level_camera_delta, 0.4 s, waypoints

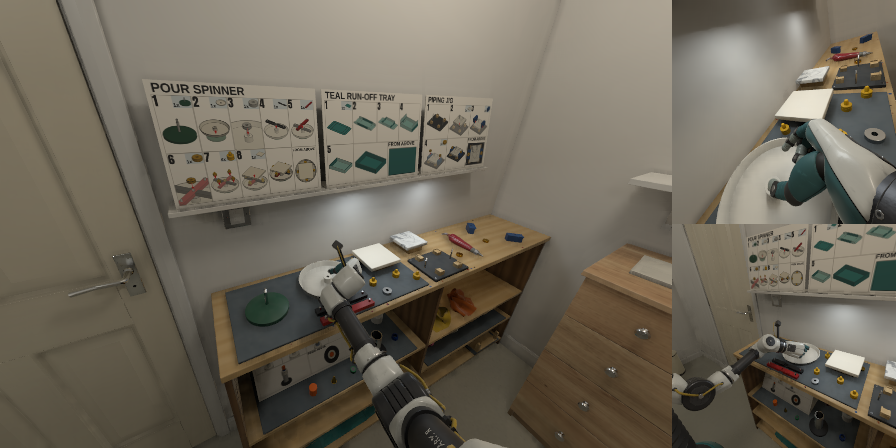R 17 534 732, -54 56 63, 77 2 64, 29, tips 15 16 124, 15 77 125, 6 44 75, -10 40 66, -21 39 60. Base. Head -38 24. Camera 618, 1 44 90, 100 -2 0

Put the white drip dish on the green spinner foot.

R471508493500496497499t500500500i500500500m500500500r500500500l500500500 B500500500
